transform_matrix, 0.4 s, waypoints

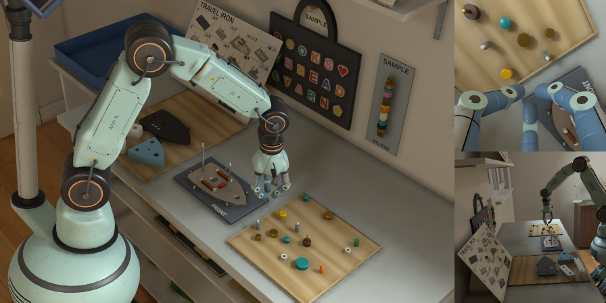R 367 -236 120, 1 0 -100, -41 91 0, 15, tips 0 -15 146, 13 7 147, -13 8 147. Base. Camera -560 -1107 1261, 52 58 -62, 75 -66 0
matrix: -0.912 -0.410 0.008 0.367 -0.410 0.912 0.005 -0.236 -0.009 0.001 -1.000 0.120; gripper: 0.015; thumb: 0.000 -0.015 0.146; index: 0.013 0.007 0.147; middle: -0.013 0.008 0.147
base: 0.000 0.000 0.000

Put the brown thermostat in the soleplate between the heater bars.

matrix: -0.942 -0.337 0.001 0.388 -0.337 0.942 -0.003 -0.366 0.000 -0.003 -1.000 0.068; thumb: 0.000 -0.016 0.146; index: 0.013 0.008 0.147; middle: -0.014 0.008 0.147
